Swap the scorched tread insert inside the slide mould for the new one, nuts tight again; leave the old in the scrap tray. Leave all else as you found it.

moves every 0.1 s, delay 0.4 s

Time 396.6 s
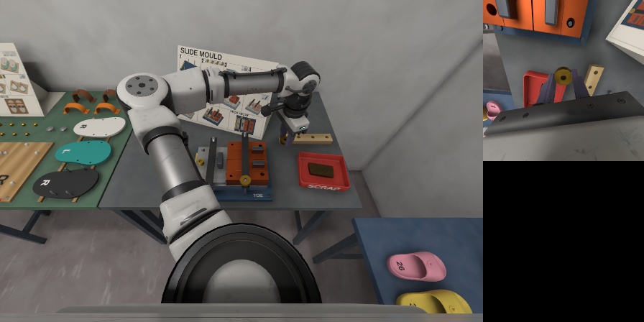C555 R537624354500600500448500585031e454556317 E500554

R476489507500441500500e490483486
R476489507500442500500e489491488
R476489507500442500500e487499489
R475488507500442500500e488496488
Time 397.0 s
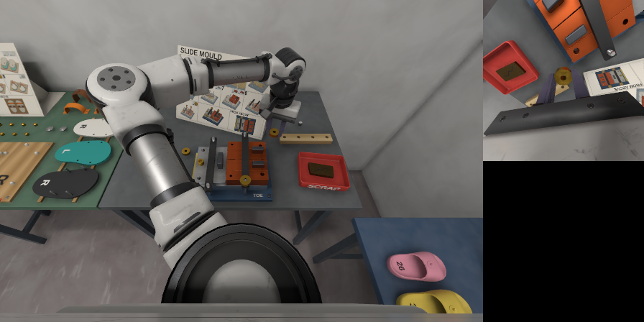C555 R527619357500600500402500518031e448549311 E500554

R476489507500442500500e488501490
R477489507501443500500e489500490
R479490506501449500500e492494490
R482492505500457500500e495489490
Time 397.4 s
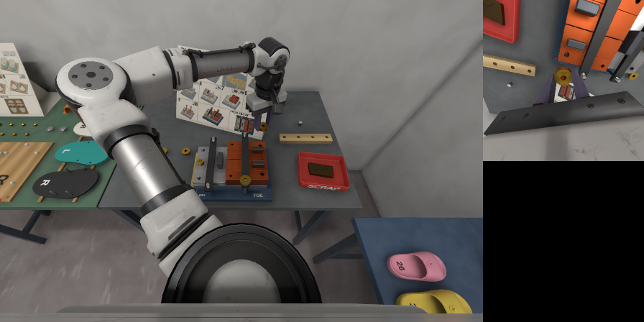C555 R517614361500600500421500439031e444546307 E500554

R488499503500469500500e497493494
R492506502500481500500e498498497
R497510501500491500500
R499510500
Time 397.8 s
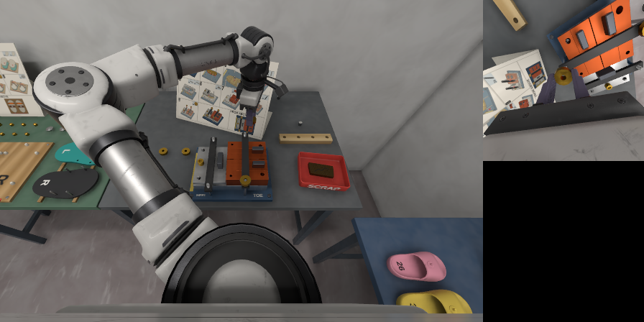C555 R508610363500600500486500401031e440544303 E500554

R500508500
R500505500
hold
hold
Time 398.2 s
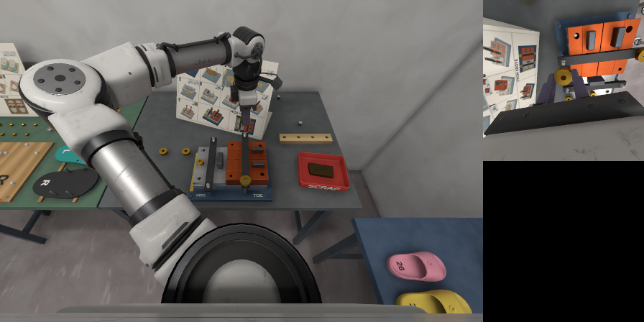C555 R505612364500600500511500401031e440545302 E500554

hold
R500509500
R500519500
R500523500
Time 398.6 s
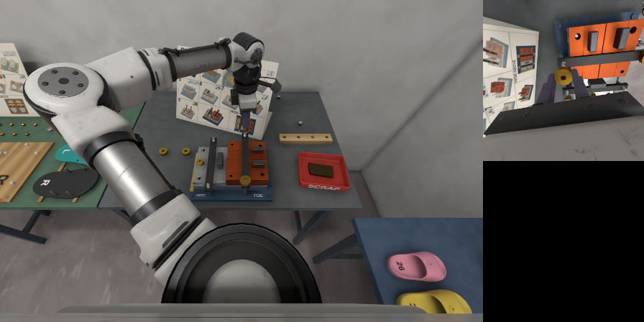C555 R505614364500600500511500401031e439546302 E500554

R500521500
R500516500e500505502
R500512500
R500509500
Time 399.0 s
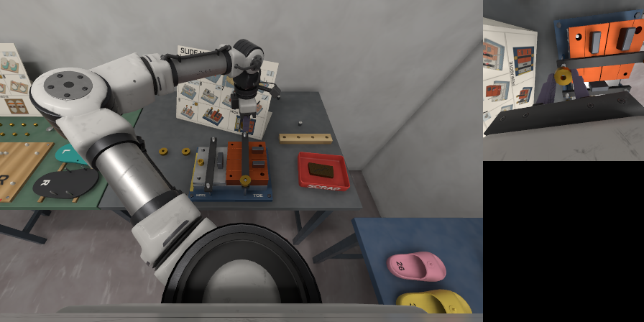C555 R505620364500600500511500401031e439549303 E500554

R500508500
R500505500
R501502500
hold
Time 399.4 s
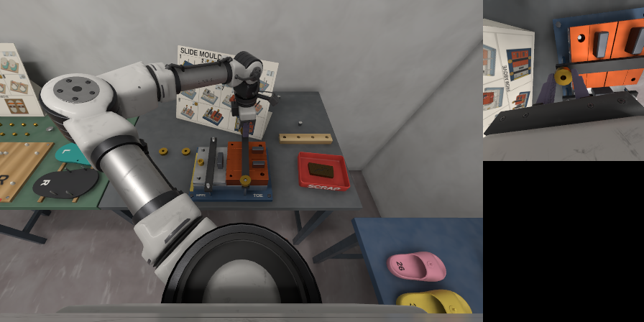C555 R505626364500600500511500401031e439551304 E500554

hold
R501501500500523500500
R501501500500547500500e497508500
R501501500500558500500
R501501500500559500500e498509501
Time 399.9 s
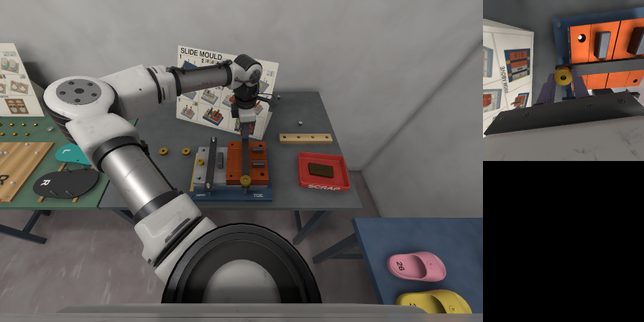C555 R505627364500600500511500401031e439551305 E500554

R501501500500559500500
R501501500500560500500e499509501
R501501500500560501500
R501501500500559501500e500508502
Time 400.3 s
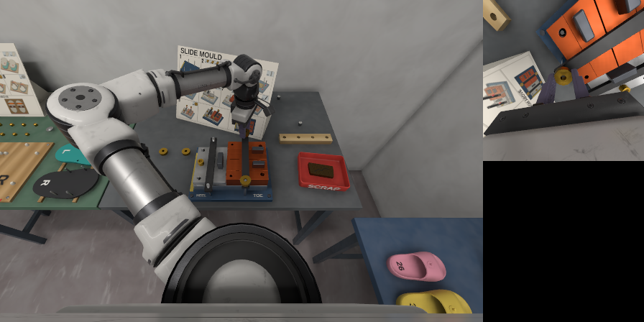C555 R505627364500600500442500419031e438555305 E500554

R501501500499559501500
R501501500499559501500e500507502
R501501500499560501500
R501501500500560501500e500505501
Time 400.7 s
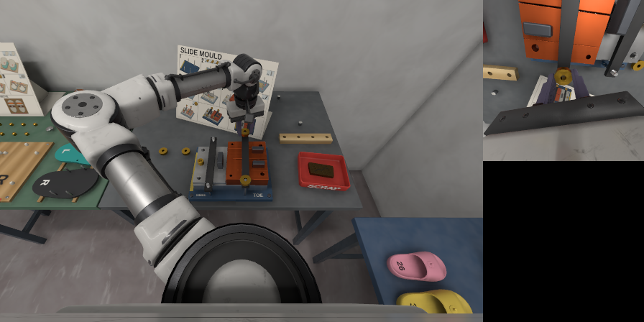C555 R505627364500600500401500489031e437559305 E500554

R501501500500559501500
R501501500500559501500e500506501
R500501500500559501500
R500501500500559501500e500505501
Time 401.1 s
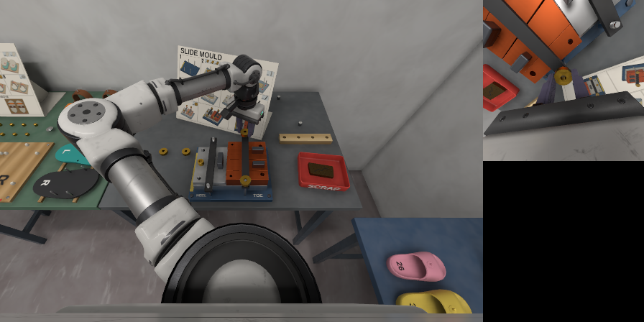C555 R506627364501600500426501567031e436562305 E500554

R500501500500559501500
R500501500500559501500e501501501
R500501500500559501500
R500501500500559501500e500502500
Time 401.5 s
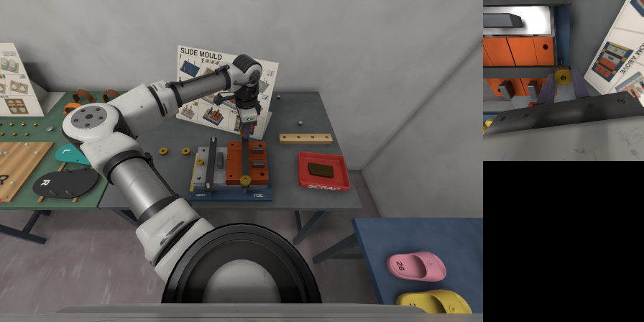C555 R506627364501600500501500600031e436565305 E500554

R500501500500558501500
R500501500500558501500e499505500
R500501500500559500500e501503501
R500501501500559501500
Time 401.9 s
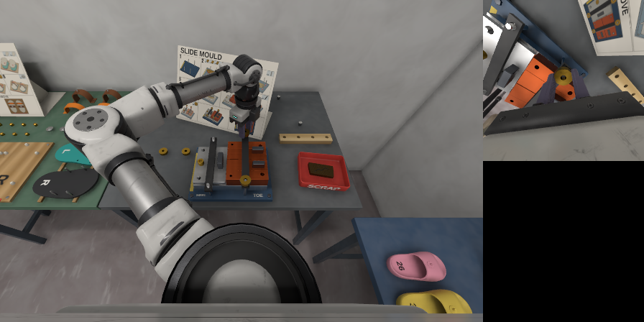C555 R505627364500600500576500565031e436566305 E500554

R500501501500559501500e501503501
R500501501500555501512
R501501501500535501500
R501501501500514501500
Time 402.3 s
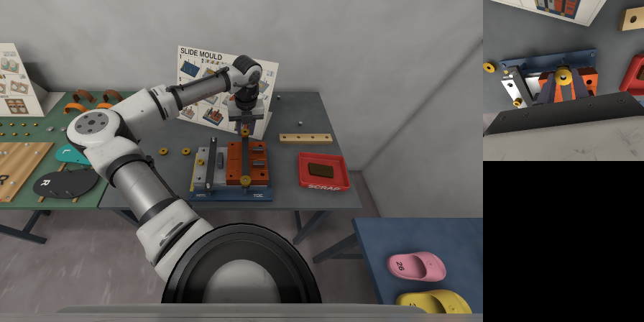C555 R505626364500600500599500487031e436567305 E500554

hold
hold
hold
R499500500500496500500
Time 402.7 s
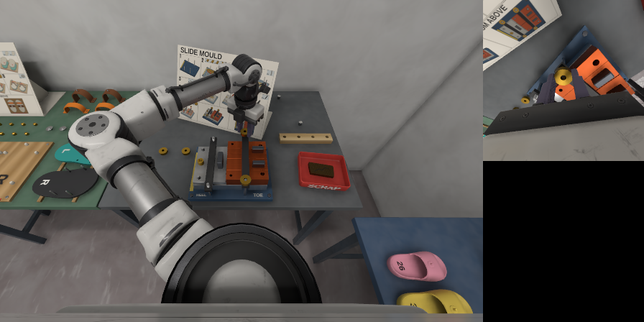C555 R505627364500600500579500439041e436569305 E500554

R500500500500476500500e500497500
R500500500500455499500
R500500500500444499500e500496500
R500500500500441500500
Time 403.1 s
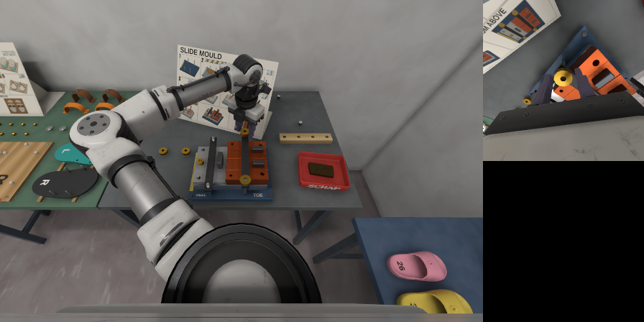C555 R505627364500600500580500441043e436569305 E500554

R500499500500441500500e501493500
R500500500501441500500
R499500500501441500500e500494499
R500499500500441500500
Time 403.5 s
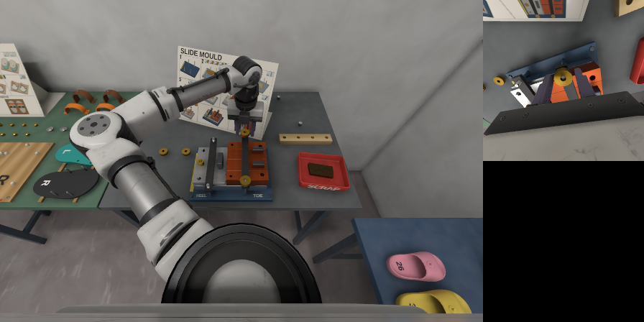C555 R505628364500600500600500509043e436569305 E500554

R500500500500441499500e501494500
R501501500500441499500
R500500500500441500500e501493500
R500499500500441500500
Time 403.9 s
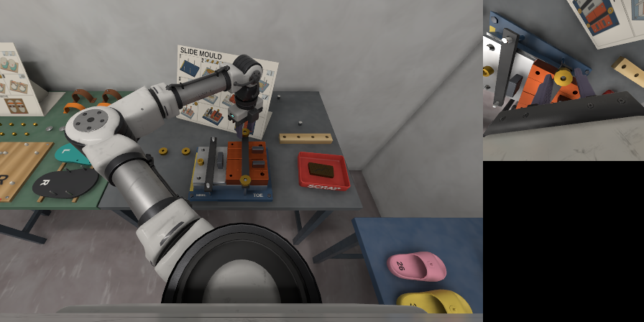C555 R505627364500600500559500581043e436566305 E500554

R500500500501441500500e501494500
R500501500501442500500
R500500500500442500500e501493500
R500500500500441499500
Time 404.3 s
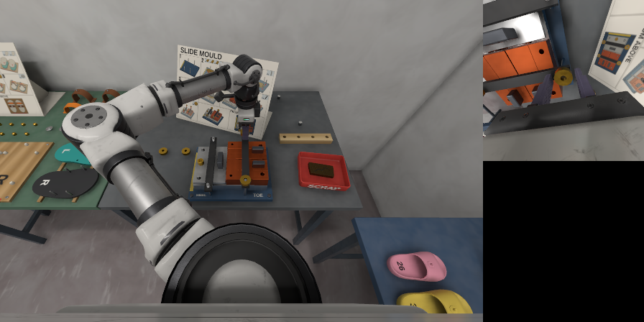C555 R505627364500600500489500599043e436564305 E500554

R500500500500441499500e501491499
R500500500500441500500
R500499500500441500500e502491500
R500500500500441500500
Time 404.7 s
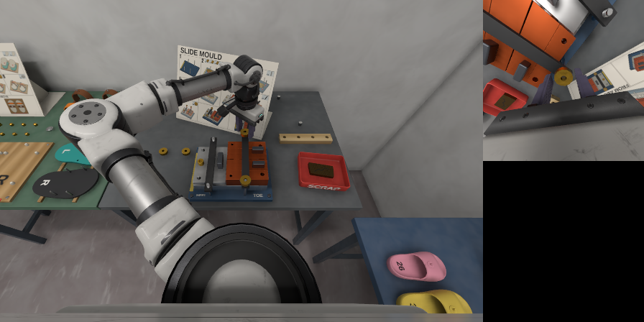C555 R505627364500600500413500549043e437562305 E500554

R500500500501441500500e501491499
R500500500501441499500
R500499500501441499500e502490499
R500500500500441499500
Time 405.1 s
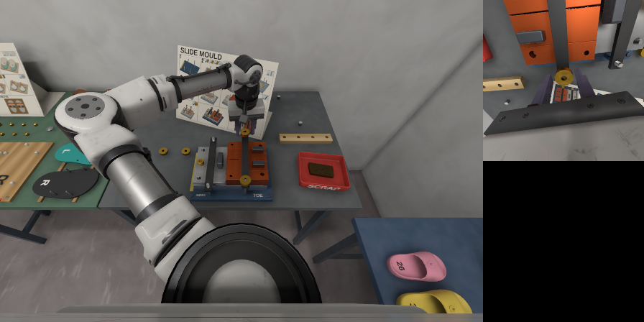C555 R505627364500600500406500467043e437558305 E500554

R500500500500442500500e504488500
R500500500500446500460
R500499500500465500460
R500500500500486499460
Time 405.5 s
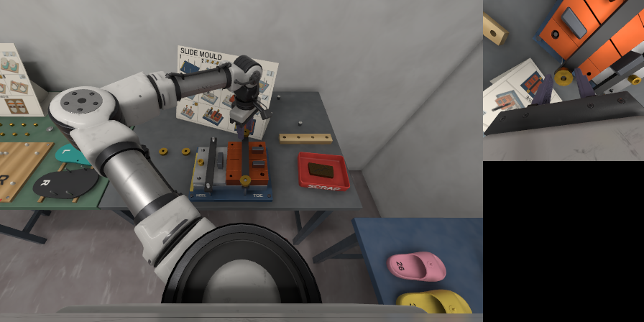C555 R505627364500600500462500407043e438555305 E500554

hold
hold
hold
hold
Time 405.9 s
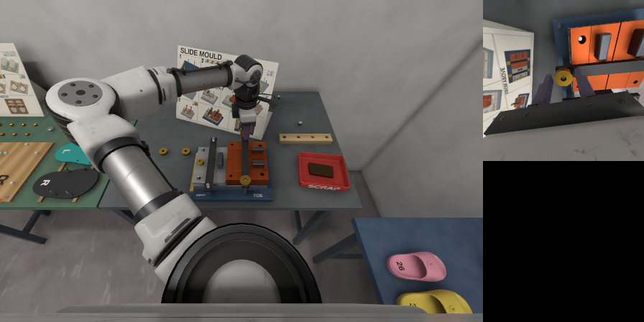C555 R505627364500600500513500401043e439552305 E500554

hold
R500500500500500501468
hold
hold
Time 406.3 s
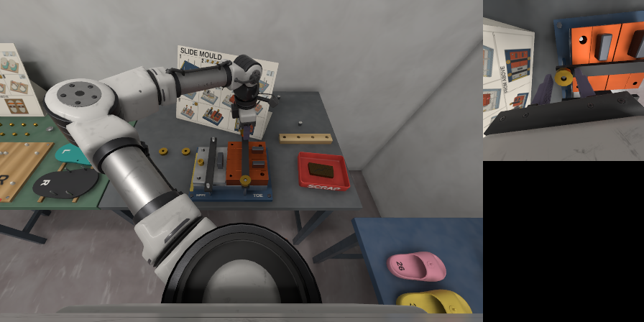C555 R505627364500600500513500401032e439552304 E500554

hold
R500501500500523500500e499503500
R500501500500547500500
R500501500500558500500e497509500
R500501500500558500500
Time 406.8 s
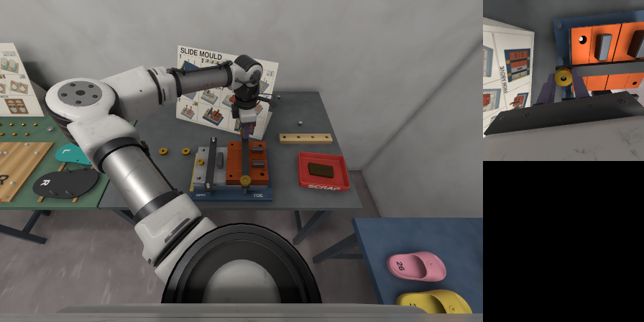C555 R505627364500600500513500401031e439552305 E500554

R500501500500559501500e499508501
R500501501500559501500
R500501501500559501500e499508501
R500501501500559501500
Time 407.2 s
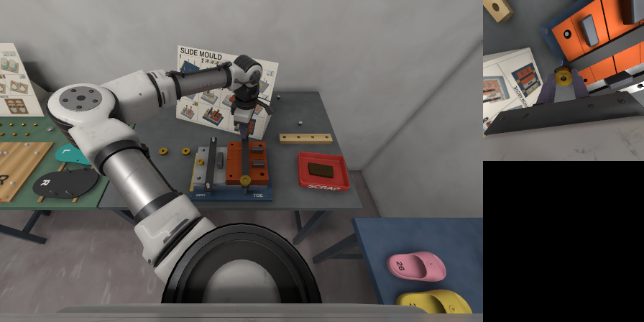C555 R505627364500600500452500412031e438556305 E500554

R500501501500559501500e500507502
R501501501500559501500
R501501501500559501500e501504502
R501501501500559501500
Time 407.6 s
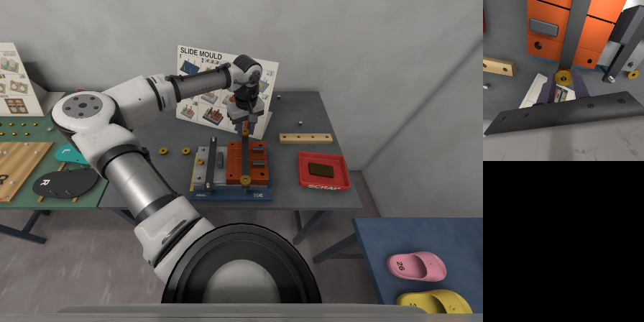C555 R505627364501600500403501478031e437560305 E500554

R501501501500559501500e501505502
R501501501500559501500
R501501501500559501500e500505501
R501501501500559501500
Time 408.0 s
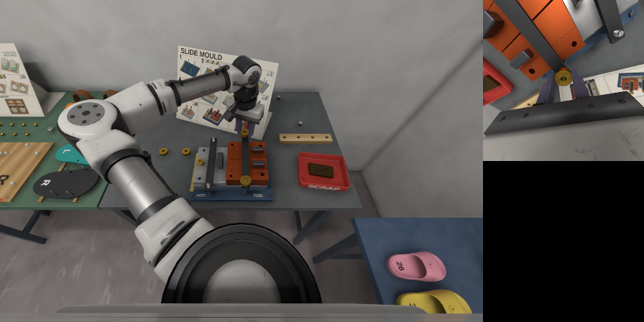C555 R505627364501600500419501558031e436563305 E500554

R501501500500559501500e501502501
R502501500500559501500
R502501500500559500500e501502501
R501501500500559500500
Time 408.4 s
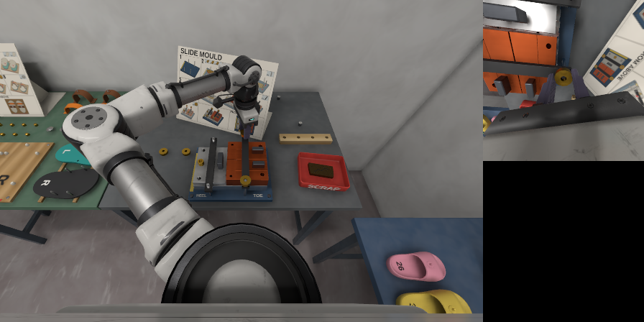C555 R505628364501600499490501599031e436566305 E500554

R501501500500559500500
R501501500500559500500e501503501
R501501500500559500500
R501501500500559501500
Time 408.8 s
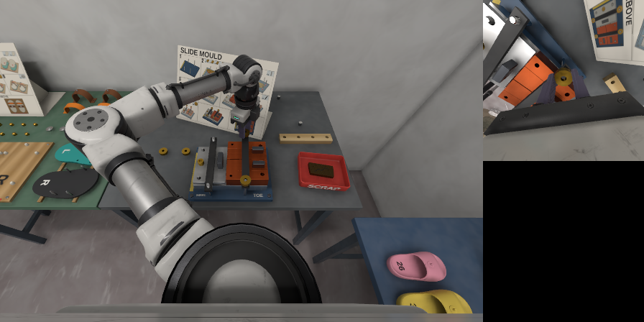C555 R505627364500600500567500574031e436566305 E500554

R501501499500559501500e499503500
R501501499500555501512
R501501499500536501500
hold
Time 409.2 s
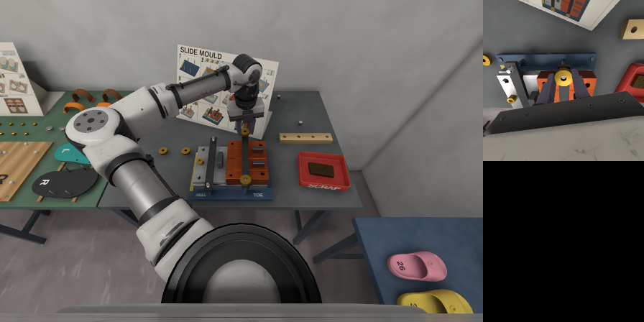C555 R505626364500600500600500499031e436568305 E500554

R500500500
R499500501500496500500
R499500501500477500500e501495500
R500500500500455500500
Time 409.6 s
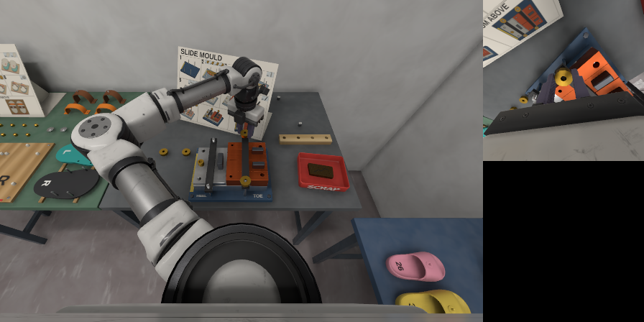C555 R506628364500600500580500440043e436571305 E500554

R500499500500443500500
R500499500500441500500e500496500
R500500500500441500500
R500500500501442500500e500495500
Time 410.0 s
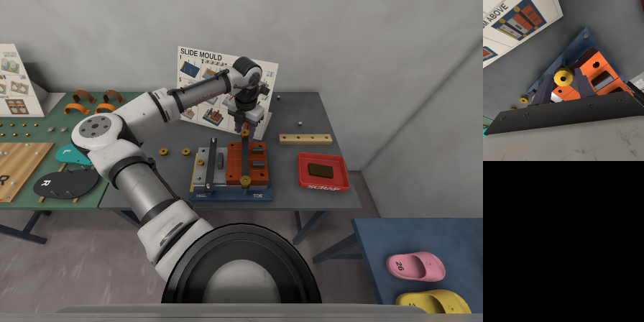C555 R505627364500600500591500458043e436568305 E500554

R500500500501442500500e499496499
R500500500501441500500e500493499
R500501500500441499500
R500500500500441499500e500495499
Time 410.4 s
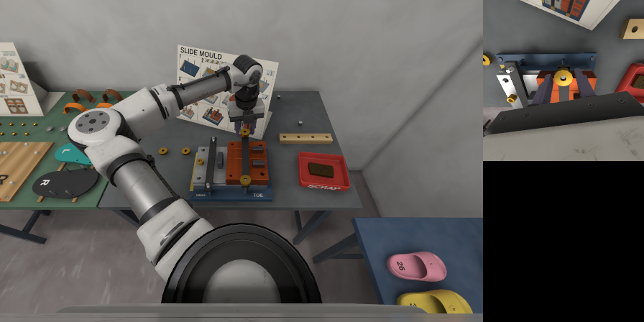C555 R505627364500600500592500540043e436567306 E500554

R500500500500441499500
R500500500500441500500e501493500
R500500500500441500500
R500499500500441500500e501493500
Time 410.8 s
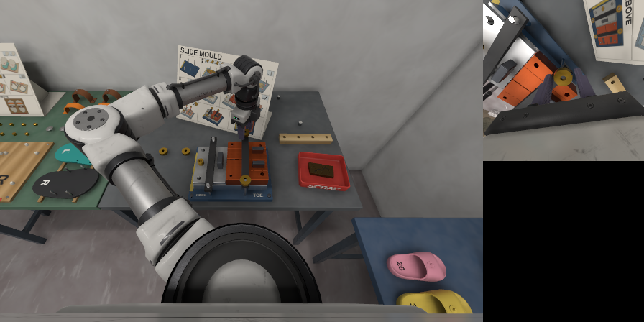C555 R505627364500600500531500595043e436565305 E500554

R500500500500441500500
R500500500501441500500e501493500
R500500500501441500500
R500500500500442499500e501491499
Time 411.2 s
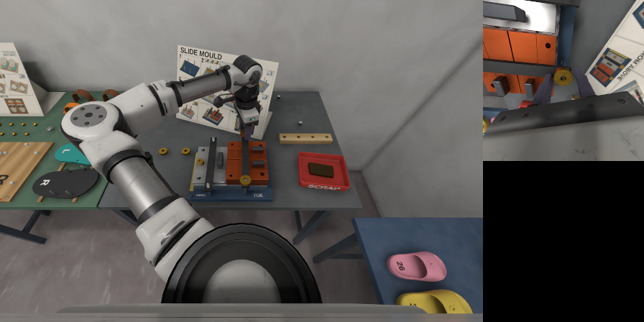C555 R505627364500600500450500586043e436563305 E500554

R500500500500442499500
R500500500500441500500e502492500
R500500499500441500500
R500500500501441500500e502489499
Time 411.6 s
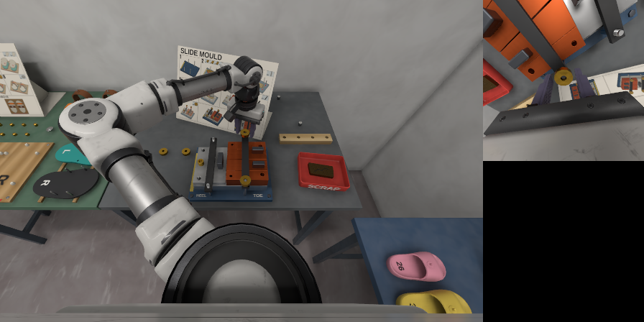C555 R505628364500600500402500519043e437561305 E500554

R500500500501441499500
R500499500501441499500e502490499
R500500500500441499500
R500500500500445500460e503490500
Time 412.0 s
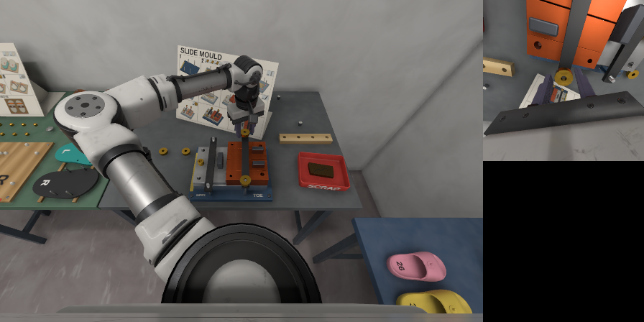C555 R505627364500600500420500440043e438557305 E500554

R500500500500465500460
R500500500500486500460
R500500500
hold
